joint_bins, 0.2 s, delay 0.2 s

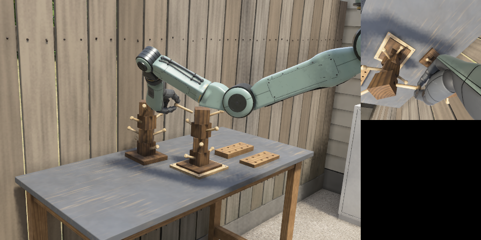R joints -34 56 59 -41 -107 -76, 726 216 265, 29 -91 -29, 25 37 -89, 2, tips 20 42 149, 21 72 150, 8 54 78, -13 51 70. Torso joints 673. Camera -493 1048 569, 79 -56 -24, -57 -82 4

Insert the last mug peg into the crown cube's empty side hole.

128 125 133 128 127 128 1 128 128 128 128 128 128 128 128 128 128 128 128 128
